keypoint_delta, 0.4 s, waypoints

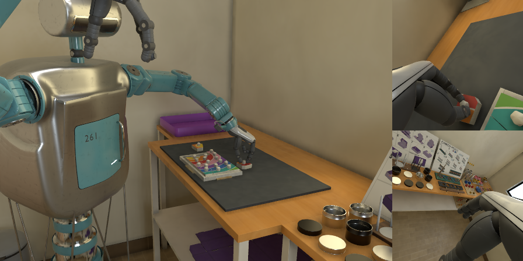R -125 21 558, 0 100 0, 91 0 -41, 96, tips 15 -12 123, 21 106 124, 4 106 125. L 183 451 1235, 0 100 0, -100 0 4, 2, tips 15 -33 124, 16 -57 126, 6 -43 71. Base. Camera 496, 0 26 97, 100 0 0

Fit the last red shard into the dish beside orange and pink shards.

R500500500 L494469505504500498495500501t501493498i501507497m500500496
